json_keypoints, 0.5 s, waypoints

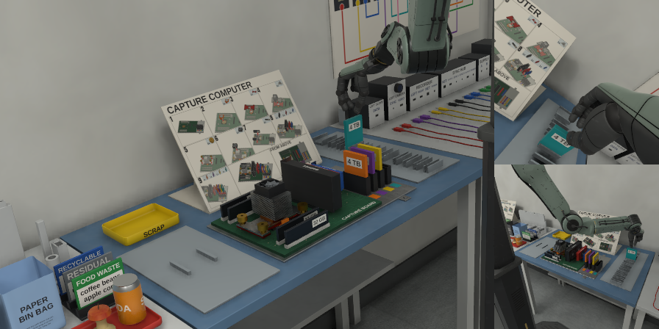R 635 -353 943, 16 0 -99, 99 -2 16, 16, tips 20 38 148, 31 74 150, 8 74 150, -13 49 80. Base. Camera -603 1010 1493, 74 -57 -36, -64 -76 -11
{"arm": {"points": [615.8, -353.3, 1061.4, 616.6, -352.8, 940.1, 652.5, -353.6, 945.7], "thumb": [19.7, 38.3, 148.3], "index": [31.0, 74.0, 150.2], "middle": [7.9, 73.7, 149.7], "ring": [-13.3, 48.6, 79.8]}, "base": [0.0, 0.0, 0.000]}

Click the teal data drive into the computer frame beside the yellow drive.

{"arm": {"points": [616.2, -355.0, 1028.2, 617.3, -354.8, 906.8, 653.4, -355.0, 912.7], "thumb": [19.7, 38.8, 148.6], "index": [31.2, 73.5, 150.4], "middle": [8.0, 73.4, 149.8], "ring": [-13.3, 48.6, 79.9]}, "base": [-0.1, 0.0, 0.000]}
